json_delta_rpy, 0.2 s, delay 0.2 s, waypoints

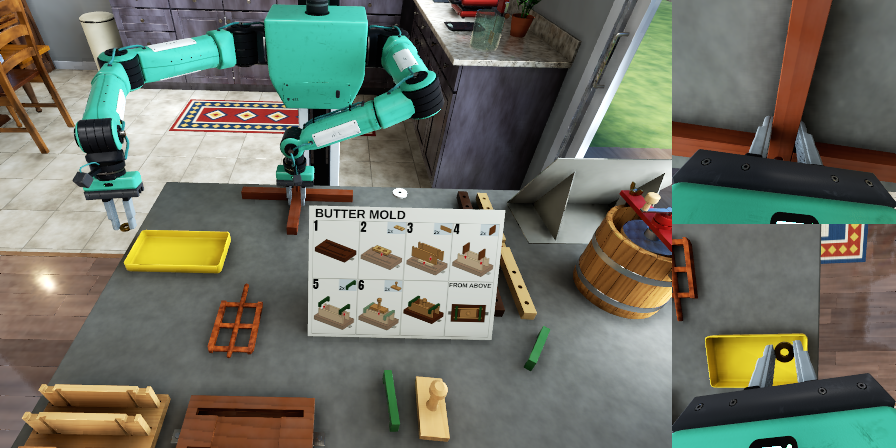R 765 -430 168, 25 4 -97, 14 -99 0, 25. L 467 -55 17, 0 -1 -100, -2 -100 1, 29. Base. Camera 1465 60 787, -76 1 -65, -1 100 2

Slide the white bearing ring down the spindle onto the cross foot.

{"right": {"position": {"x": 0.4, "y": 0.5, "z": 0.3}, "rotation": {"roll": -0.2, "pitch": 0.3, "yaw": 0.1}, "grip": 0.00}, "left": {"rotation": {"roll": 0.1, "pitch": 0.1, "yaw": 0.0}, "grip": 0.44}, "base": {"forward": -0.1, "left": 0.0, "turn_left": 0.0}}
